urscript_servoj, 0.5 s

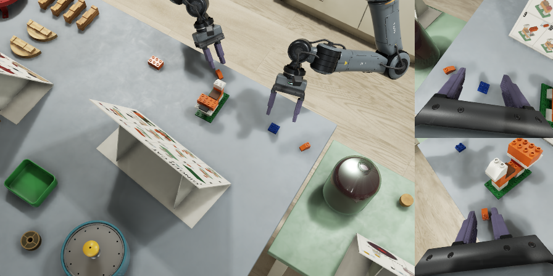R joints 3 45 -25 133 -62 -33 -121, 347 -96 58, 32 59 -74, 88 -48 0, 32. L joints 3 32 -24 136 -46 -93 -85, 434 204 107, 68 18 -71, 26 -97 0, 74. Torso joints 490. Camera 1224 421 1484, -38 -24 -89, -54 84 0
servoj([0.0465, 0.7853, -0.4349, 2.3272, -1.0782, -0.5716, -2.1070]) # right
rq_move(169) # right
servoj([0.0531, 0.5571, -0.4149, 2.3680, -0.8014, -1.6259, -1.4826]) # left
rq_move(55) # left
set_torso([0.490])

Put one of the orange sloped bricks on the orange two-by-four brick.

servoj([0.0588, 0.7432, -0.4690, 2.2787, -1.0590, -0.5931, -2.1594]) # right
servoj([0.0529, 0.5560, -0.4138, 2.3679, -0.8011, -1.6261, -1.4845]) # left
